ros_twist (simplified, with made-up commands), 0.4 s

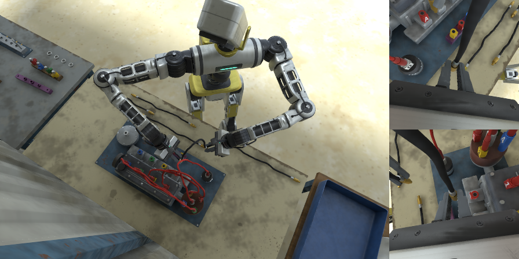R 412 -274 147, 44 46 -77, 73 -69 1, 14. L 378 -134 135, -13 -60 -79, -98 22 0, 14. Base. Camera 695 -262 1176, -38 7 -92, 18 98 1

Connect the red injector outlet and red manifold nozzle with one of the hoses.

right_twist: {linear: {x: 0.052, y: -0.050, z: -0.014}, angular: {x: 0.21, y: -0.19, z: -0.03}}
right_gripper: {position: 0.000}
left_twist: {linear: {x: -0.072, y: -0.220, z: -0.018}, angular: {x: -0.32, y: 0.06, z: 0.23}}
left_gripper: {position: 0.000}
cmd_vel: {linear: {x: 0.000, y: 0.000}, angular: {z: 0.000}}
